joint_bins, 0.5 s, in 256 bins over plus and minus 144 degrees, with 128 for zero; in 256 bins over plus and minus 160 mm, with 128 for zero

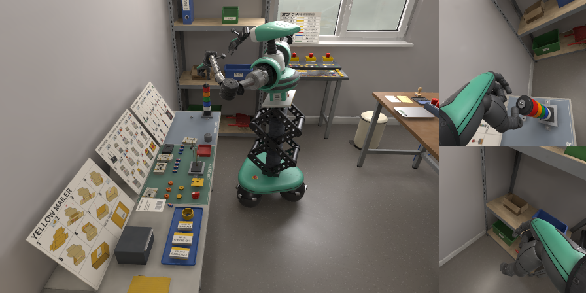R joints 36 108 -12 123 77 -69 92, 480 -401 321, 30 24 -92, 62 -78 0, 43, tips 15 7 124, 15 86 125, 6 44 74, -10 40 66, -21 39 60. L joints 89 67 -61 122 87 -72 15, 468 163 280, 2 -1 -100, -77 64 -2, 18, tips 17 -24 106, 17 -70 108, 7 -44 74, -10 -40 66, -22 -39 60. Torso joints 218. Base. Camera -272 1862 942, 30 -78 -55, -94 -35 -1

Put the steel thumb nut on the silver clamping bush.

128 128 128 128 128 128 128 112 128 128 128 128 128 128 128 128 128 128 128 128 128 128 128 128 128 128 128 128 128 128 255 129 157 142 133 100 141 127 79 170 128 128 128 128 128 128 128 128 128 128
